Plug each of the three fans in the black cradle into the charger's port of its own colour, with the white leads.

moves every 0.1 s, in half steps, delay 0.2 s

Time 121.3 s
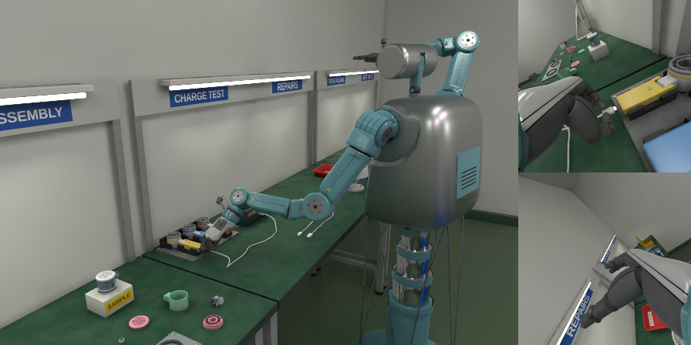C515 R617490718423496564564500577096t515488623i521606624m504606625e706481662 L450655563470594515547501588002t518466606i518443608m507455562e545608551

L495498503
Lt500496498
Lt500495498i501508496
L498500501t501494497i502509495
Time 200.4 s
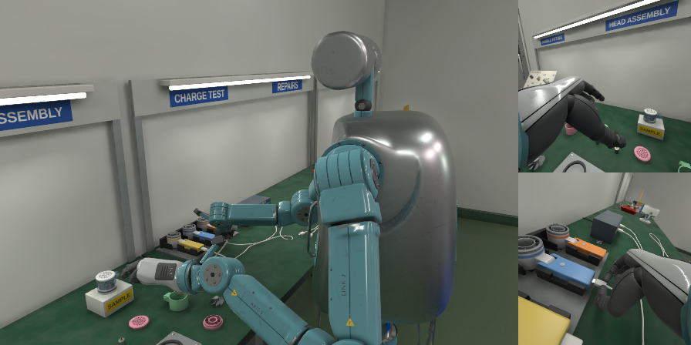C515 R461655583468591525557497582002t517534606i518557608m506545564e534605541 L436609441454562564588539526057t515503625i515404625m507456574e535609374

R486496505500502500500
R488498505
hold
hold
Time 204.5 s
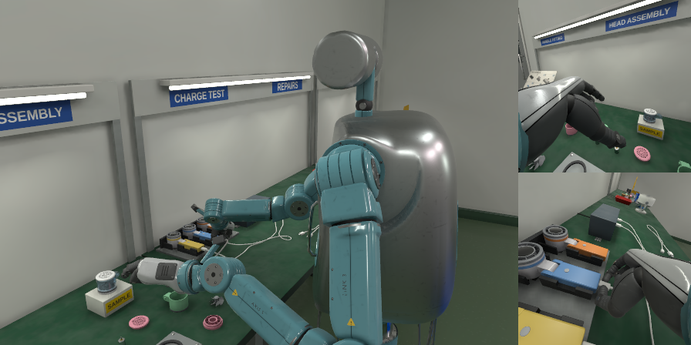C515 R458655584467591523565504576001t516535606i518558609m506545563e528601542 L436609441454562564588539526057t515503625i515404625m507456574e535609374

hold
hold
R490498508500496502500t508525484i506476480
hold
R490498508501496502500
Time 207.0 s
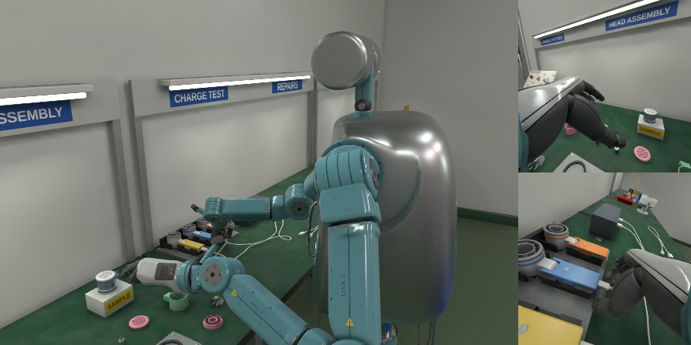C515 R459655584467592522563504577011t517528606i517566608m506544573e530602543 L436609441454562564588539526057t515503625i515404625m507456574e535609374

Ri500499500
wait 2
R505492497
R512484493
R523472491500498500500
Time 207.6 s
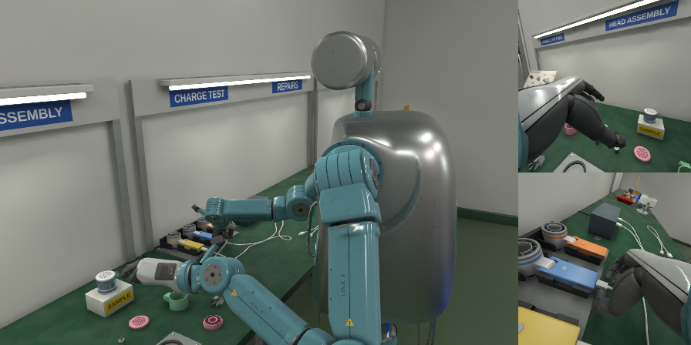C515 R460655583468592522563504577011t517528606i517565608m507544574e531603543 L436609442454562564588539526057t515503625i515404625m507456574e535609374

R533466491500494500500
R546468496500486500500
R556476505500478500500i500501500
R564486517502470499500
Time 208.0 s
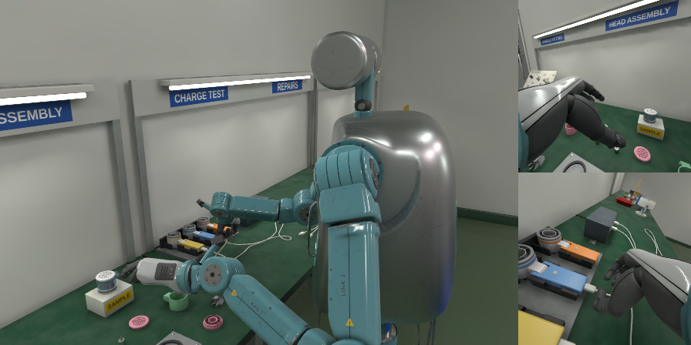C515 R467648582466592520559504580011t517528606i517565608m507544574e540609545 L436609441454562564588539526057t515503625i515404625m507456574e535609374

R568494524502466499500e600526546
R570498527500464498500
R570498527500462498500t500499500
R570498527500462498500
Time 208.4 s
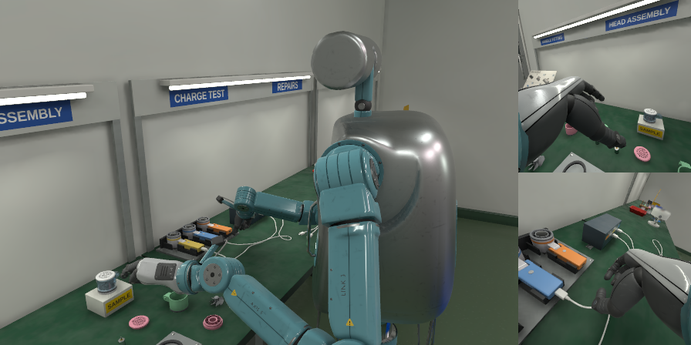C515 R481646586463592512539503592011t517529606i517566608m506544574e561615553 L436609442454562564588539526057t515503625i515404625m507456574e535609374

R570498527500462498500
R567498528500462498500
R567498528500462500500i500501500e607462550
R570500527500464500500e607450552
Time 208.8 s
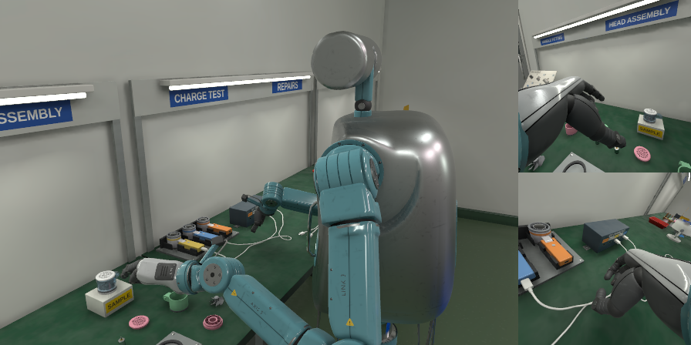C515 R496646591462593502511502599012t517528606i517566608m506544574e583613563 L436609441454562564588539526057t515503625i515404625m507456574e535609374

R570500527500464498500
R568498526500462498500
R568496526502462499500t500499500
R570498527502462499500
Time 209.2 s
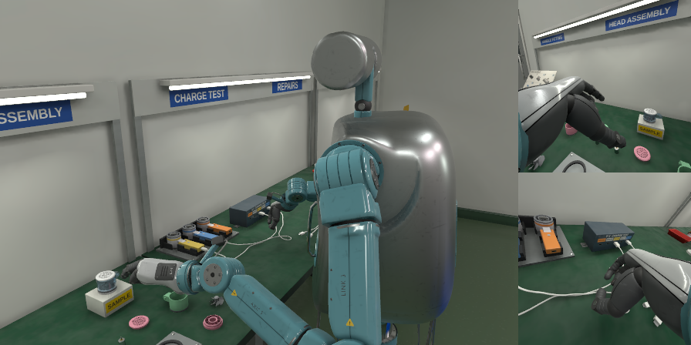C515 R510646596464593492484502599013t517528606i517567608m506544574e605600573 L436609442454562564588539526057t515503625i515404625m507456574e535609374

R568500526500462498500
R568504526500464500500
R568506526500464500500
R568510526500462498500
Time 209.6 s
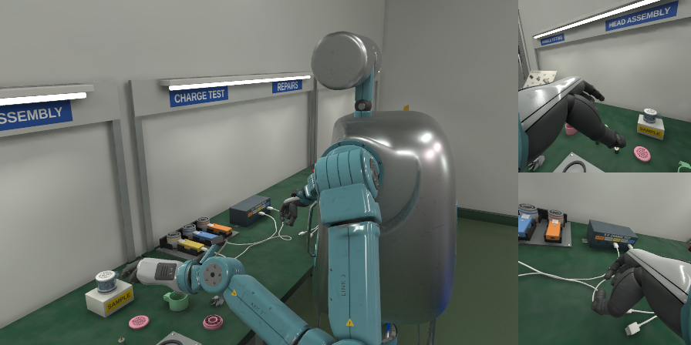C515 R525645602468593484457501590013t517527606i517567608m506544574e621581579 L436609441454562564588539526057t515503625i515404625m507456574e535609374

R564514523500464498500
R553514521500470500500
R540510514500478500500e502462511
R532510512500482500500e506484499
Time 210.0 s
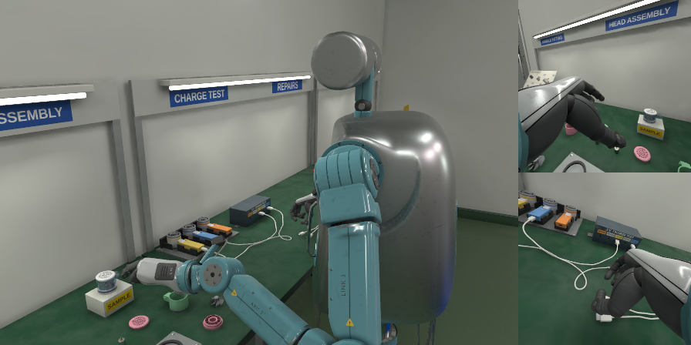C515 R538648606473593477436501577013t517527606i517567608m506544574e626563584 L436609442454562564588539526057t515503625i515404625m507456574e535609374

R532508512502482500500e510492494
R532508514502482500500e511502490
R532508514500482498500e511506488
R532508514500484498500
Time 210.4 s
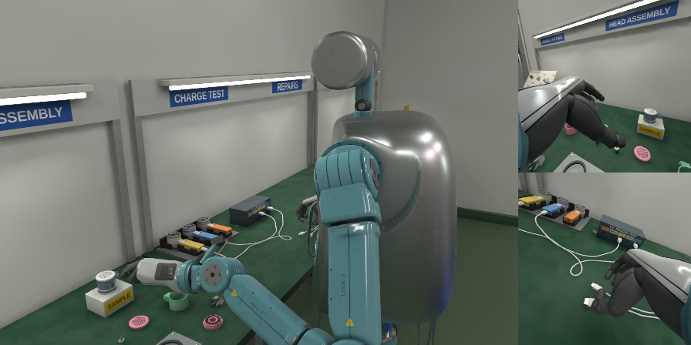C515 R545649609477594474426500568013t517527606i517567608m506544574e627561583 L436609441454562564588539526057t515503625i515404625m507456574e535609374

R530506511502482500500
R526506510501484502500
R521504507500486502500
R514504503500490500500
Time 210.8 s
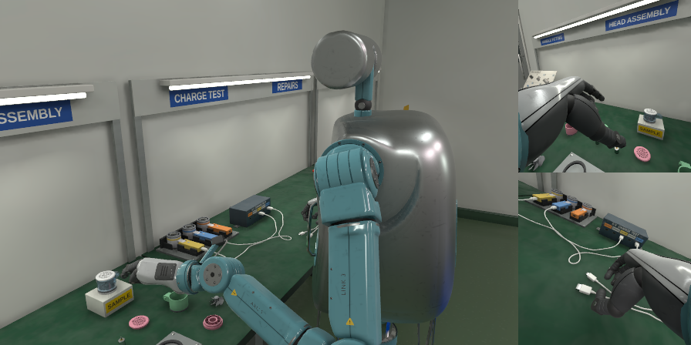C515 R552651612480594472419500559013t517527606i517567608m506544574e631567578 L436609442454562564588539526057t515503625i515404625m507456574e535609374

hold
hold
hold
R489508487e499512496
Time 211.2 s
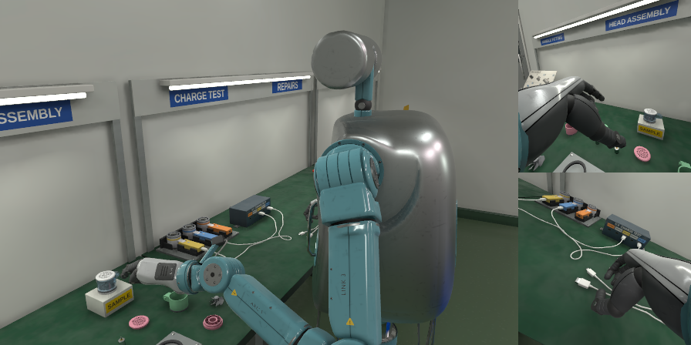C515 R553651612481594471416500555013t517527606i517567608m506544574e631570576 L436609441454562564588539526057t515503625i515404625m507456574e535609374

R477516474500496500500e496524493
R468524464500494500500e492534490
R463528458502494499500e487530495
R464530461
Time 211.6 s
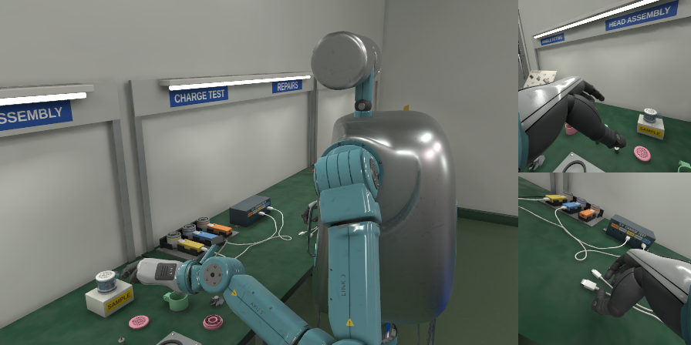C515 R549654607482594471415500553013t517527606i517567608m506544574e630574575 L436609441454562564588539526057t515503625i515404625m507456574e535609374

R472530469500496500500
R487528487
R498522501
R507512512
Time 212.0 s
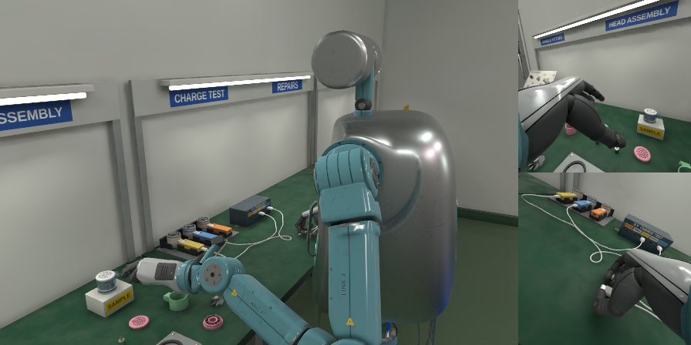C515 R544661601483594471414500551013t517527606i517567608m506544574e627579575 L436609441454562564588539526057t515503625i515404625m507456574e535609374

R512506517
R516506520
R513506522
R512506519
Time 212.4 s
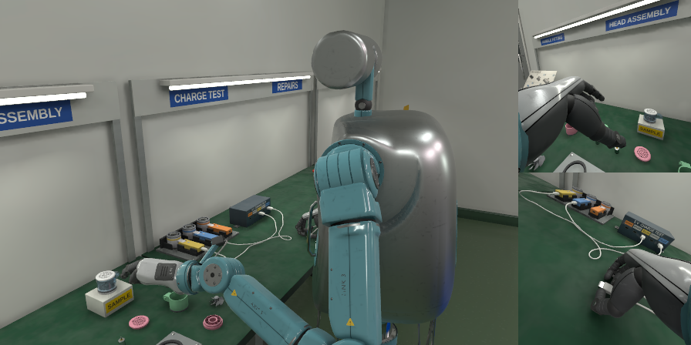C515 R545662604482594471414500551013t518527606i518567608m506544574e627581574 L436609441454562564588539526057t515503625i515404625m507456574e535609374

R511506515i499501500m499500501
R508506508t498499501
hold
R505506503
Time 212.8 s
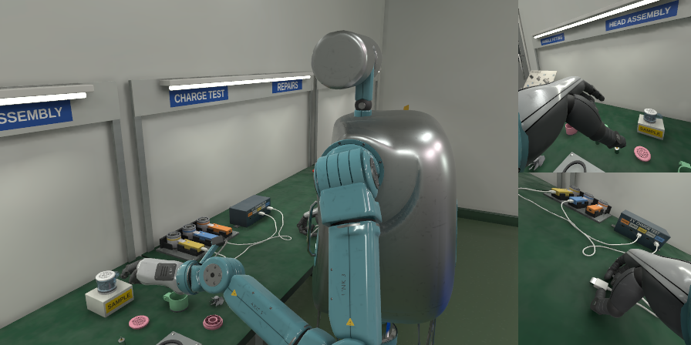C515 R547662607482594471414500551013t519527606i517567607m506544575e626581574 L436609441454562564588539526057t515503625i515404625m507456574e535609374

Rt498502501i500498501
Rt499504501i501496501m501500500
R504506501t499504500i501495500
Ri500495500
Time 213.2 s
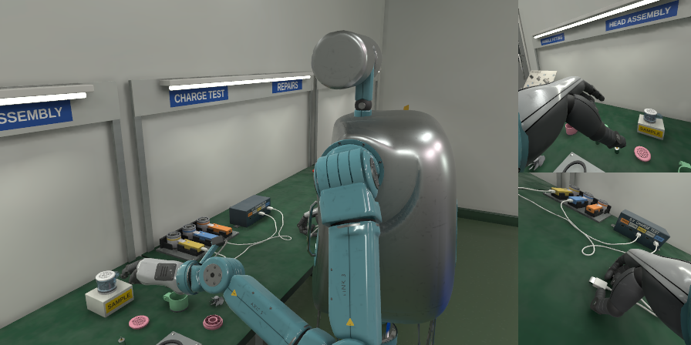C515 R547662607482594471414500551012t519528606i518566608m506544575e626581574 L436609441454562564588539526057t515503625i515404625m507456574e535609374

Rt499503500i500495500
Ri500495500
Rt499502500i500495500
Rt499500499i500499499
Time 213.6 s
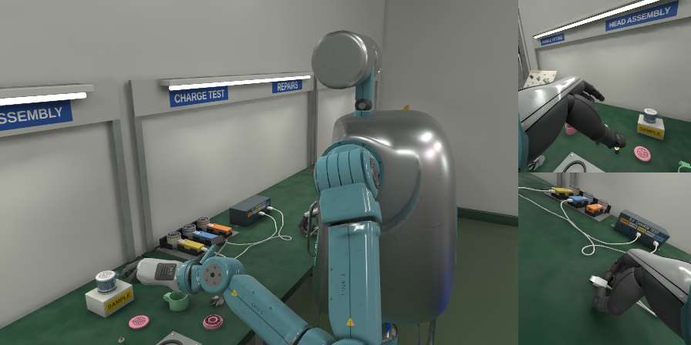C515 R547662607482594471414500551006t519531606i518560608m507544575e626581574 L436609441454562564588539526057t515503625i515404625m507456574e535609374

Rt500503498i501497498m500500497
Rt500506497i501494497
Rt500507498i501493497m500500497
Rt500507497i501492496m500500497
Rt500507497m500500497
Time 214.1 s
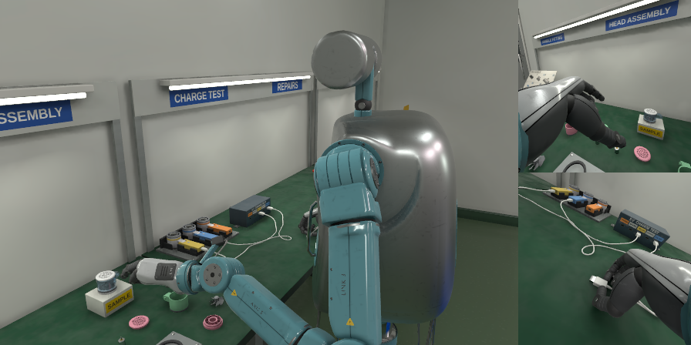C515 R547662607482594471414500551004t519533606i518560607m507544572e626581574 L436609441454562564588539526057t515503625i515404625m507456574e535609374

Rm500500497
Rm500500497
hold
R502504500m500500497
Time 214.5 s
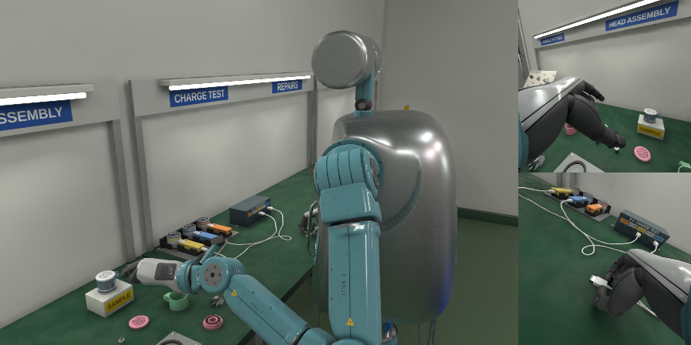C515 R547662607482594471414500551004t519533606i518560607m507544567e626582574 L436609441454562564588539526057t515503625i515404625m507456574e535609374

R502500500
R500492500m500500497
R496480501
R489470504500504500500t499504498i501493498m500501498
R482466506500510500500t499502499i501496499e500464525
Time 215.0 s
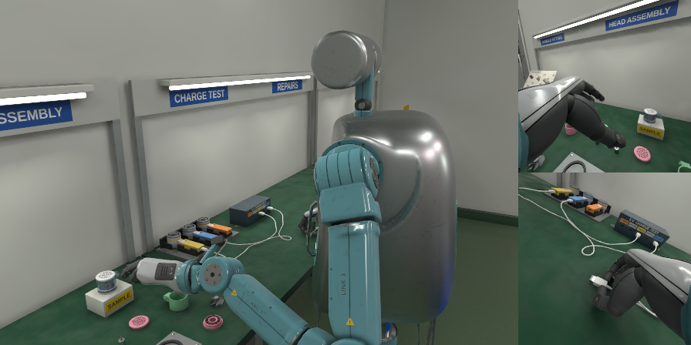C515 R547660607483594471414500551004t519533606i518560607m507544564e627580574 L436609442454562564588539526057t515503625i515404625m507456574e535609374

R477468509500518500500e499468522
R471470510500526500500e501490506
R469474511500532500500m500500501e502522484
R466476513500536502500e499548469
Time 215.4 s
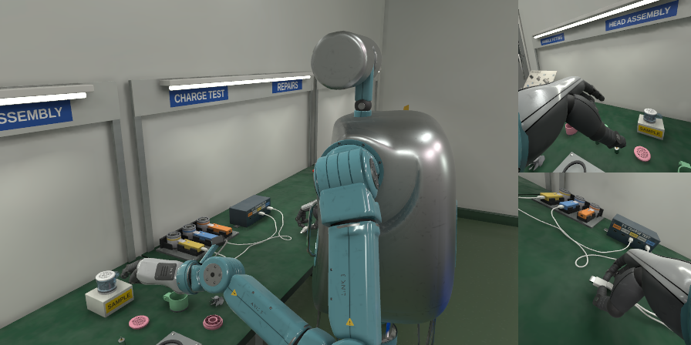C515 R542654609480594473421500561005t518533606i518560608m507545563e627575578 L436609442454562564588539526057t515503625i515404625m507456574e535609374

R466480515501538502500e493564459
R466486515502538500500
R466492515502538500500
R466498515502538500500
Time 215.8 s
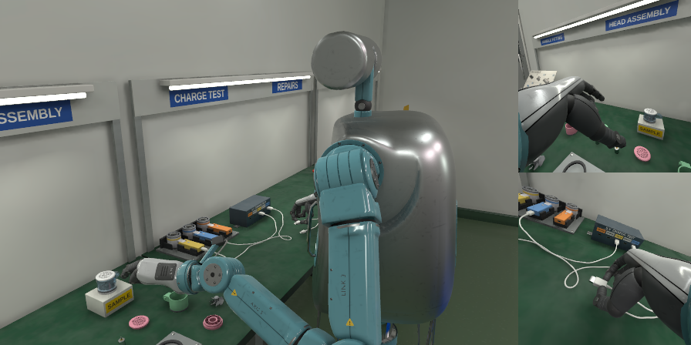C515 R535649612473594480439499580005t518533606i519560608m507545564e625587570 L436609441454562564588539526057t515503625i515404625m507456574e535609374

R466500515502538500500
R466500513502538500500
R466500513500538500500
R466500513500538500500
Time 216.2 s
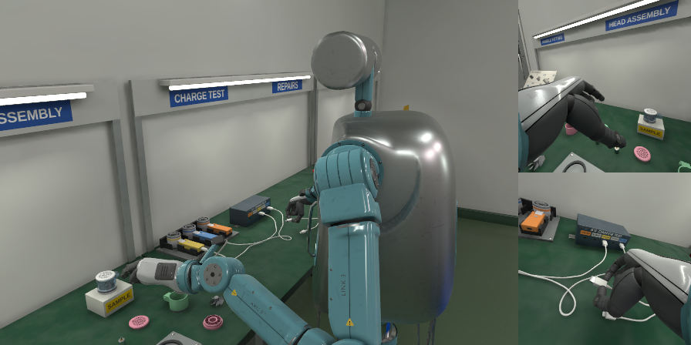C515 R527649615468594489464498593005t518533606i519560608m507545564e616601563 L436609442454562564588539526057t515503625i515404625m507456574e535609374

R466500513502538499500
R466500513502538499500
R466500513502538500500e429530485
R466500513502538500500
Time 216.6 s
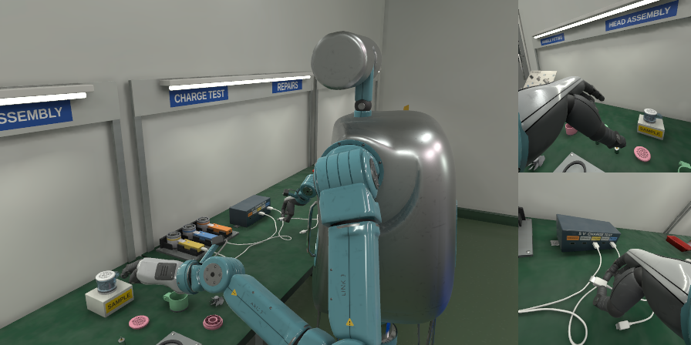C515 R520649618466594499491498600005t518533606i519560608m507545564e602611558 L436609441454562564588539526057t515503625i515404625m507456574e535609374

R464504512502536500500
R464508512500536500500
R464510514500538498500
R462514514502538499500
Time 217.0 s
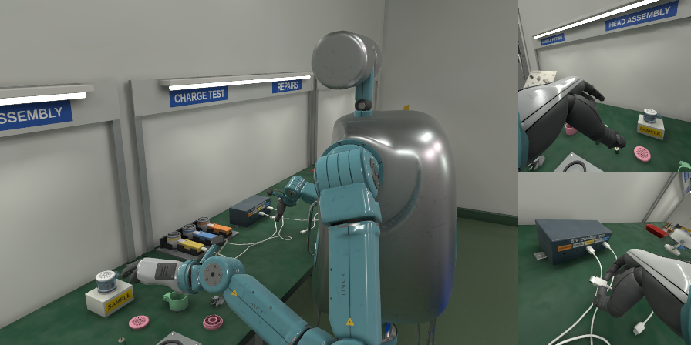C515 R512650622467594508518498598005t518533606i519560608m507545564e586616555 L436609441454562564588539526057t515503625i515404625m507456574e535609374

R462516514502536500500
R464518512500534500500t501502499i501495497
R471514510500530498500
R480510508502522499500
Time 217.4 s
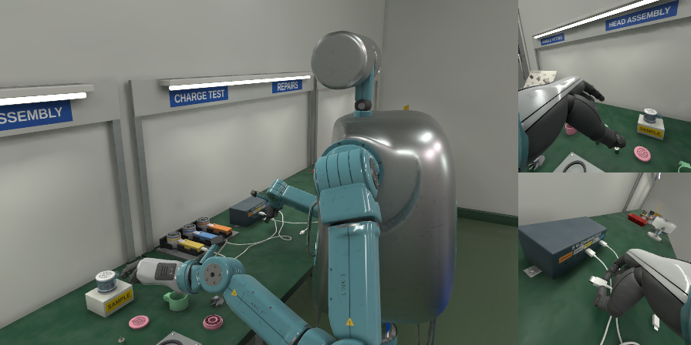C515 R505653625471594517544497590005t518533606i519560608m507545564e569616553 L436609441454562564588539526057t515503625i515404625m507456574e535609374

R489506504502512500500
R496502501
hold
hold
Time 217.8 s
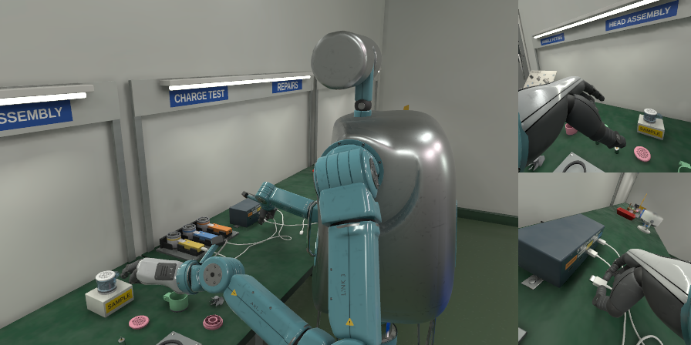C515 R502654626473594521553496585005t519533606i519560608m507545564e562615553 L436609441454562564588539526057t515503625i515404625m507456574e535609374

hold
hold
hold
R488500507
